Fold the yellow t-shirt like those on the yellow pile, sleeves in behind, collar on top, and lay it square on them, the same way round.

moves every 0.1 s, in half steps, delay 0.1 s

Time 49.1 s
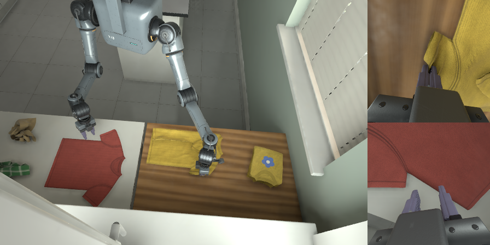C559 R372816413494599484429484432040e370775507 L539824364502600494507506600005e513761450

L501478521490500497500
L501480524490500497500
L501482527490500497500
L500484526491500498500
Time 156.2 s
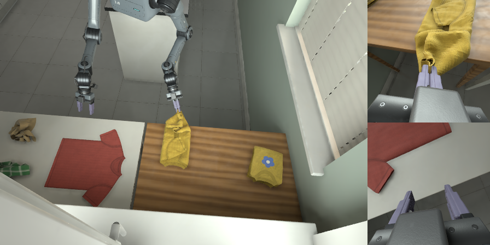C559 R363806449489591459404500527064e364756562 L504817463528562427406532490005e509758585

R500500500500500500503
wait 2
B501500500
L499500504 B502501500
L499500507 B503502500
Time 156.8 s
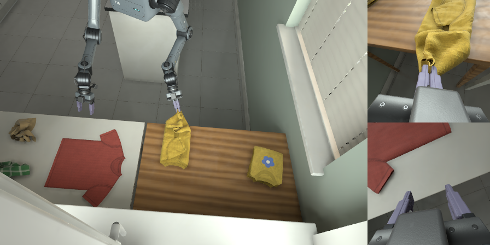C559 R363806449489591459404500527067e364756562 L504817463528562427406532490005e509758585

L501500511 B505502500
L503500515 B507502500
L502500517 B508503500
L502500520 B509504500
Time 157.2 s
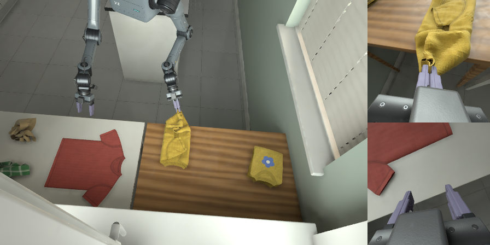C559 R363806446489591459404500527067e364756559 L504817463528562427406532490005e509757584

L504500524 B511505500
L502500525 B512505500
L500498526 B513505500
L502500530 B514506500
